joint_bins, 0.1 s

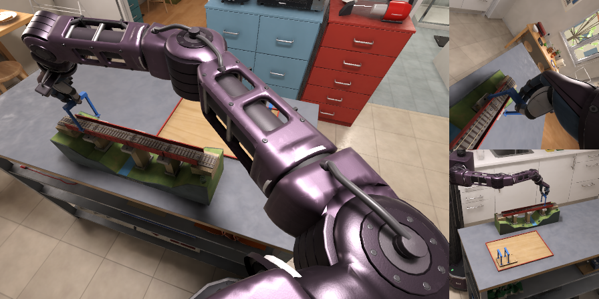R joints 94 11 -92 55 76 -57 8, 680 -2 243, 12 -19 -98, 80 60 -2, 7, tips 13 28 104, 20 48 105, 6 47 105, -8 35 47, -18 35 43. Torso joints 735. Base. Head -37 53. Camera 112 -46 598, 48 -36 -80, -60 -80 0

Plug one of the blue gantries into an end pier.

128 127 128 126 128 128 127 0 128 128 128 128 128 128 128 128 128 128 128 128 128 128 128 128 128 128 128 128 128
